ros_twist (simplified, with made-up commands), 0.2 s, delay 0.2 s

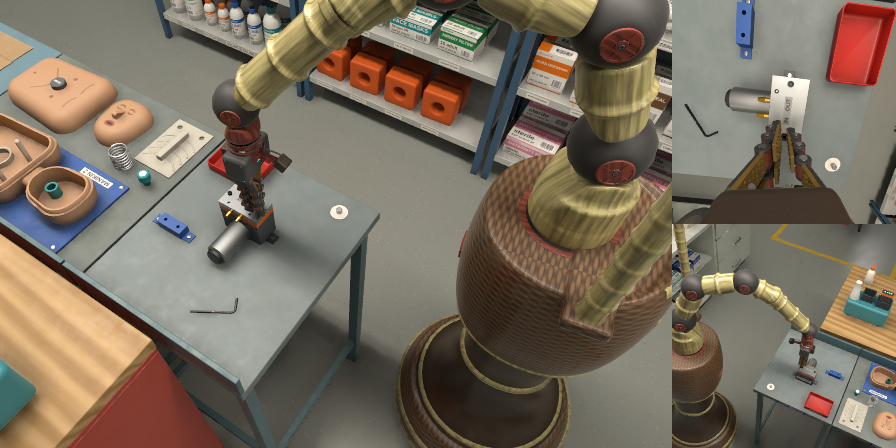R 631 135 115, 0 0 -100, -2 -100 0, 8. Base. Camera 198 716 1017, 23 -54 -81, -92 -39 -1

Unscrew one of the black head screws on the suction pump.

twist: {linear: {x: -0.012, y: 0.015, z: 0.000}, angular: {x: 0.00, y: -0.01, z: 2.15}}
gripper: {position: 0.005}
cmd_vel: {linear: {x: 0.000, y: 0.000}, angular: {z: 0.00}}
